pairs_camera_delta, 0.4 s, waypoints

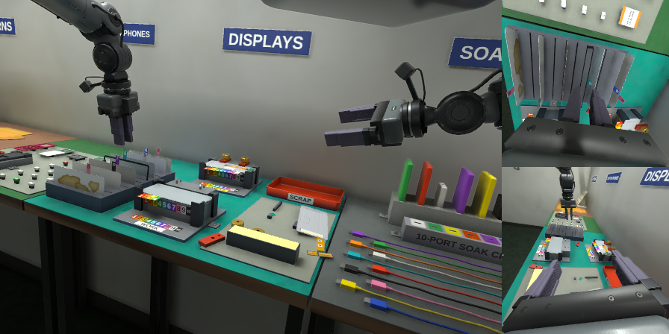R 181 -82 650, -82 4 57, 47 -53 71, 94. L -341 -76 850, -4 92 40, 39 -36 85, 20. Base. Camera 316, 10 -96 -25

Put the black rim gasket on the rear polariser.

R: position x=+0 y=+0 z=+0 | L: position x=+5 y=+11 z=+16 rotation rx=-10.5 ry=-2.2 rz=+4.0 | base forward=+0 left=+0 turn_left=+0.0
